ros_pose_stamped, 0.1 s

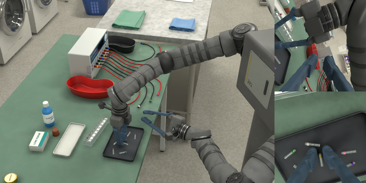R 621 -128 17, 0 0 -100, -61 -79 0, 11. L 513 -120 139, 67 -74 0, -37 -33 87, 13. Camera 819 1003 1130, -19 -78 -60, -97 24 -2
right_pose: {position: {x: 0.6207, y: -0.1279, z: 0.0172}, orientation: {x: -0.946, y: 0.325, z: 0.001, w: 0.001}}
right_gripper: {position: 0.0110}
left_pose: {position: {x: 0.5134, y: -0.1198, z: 0.1392}, orientation: {x: 0.703, y: 0.074, z: 0.416, w: 0.572}}
left_gripper: {position: 0.0130}

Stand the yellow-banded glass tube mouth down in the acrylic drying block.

right_pose: {position: {x: 0.6208, y: -0.1281, z: 0.0148}, orientation: {x: -0.946, y: 0.325, z: 0.000, w: 0.002}}
right_gripper: {position: 0.0070}
left_pose: {position: {x: 0.5136, y: -0.1198, z: 0.1390}, orientation: {x: 0.703, y: 0.074, z: 0.416, w: 0.572}}
left_gripper: {position: 0.0135}
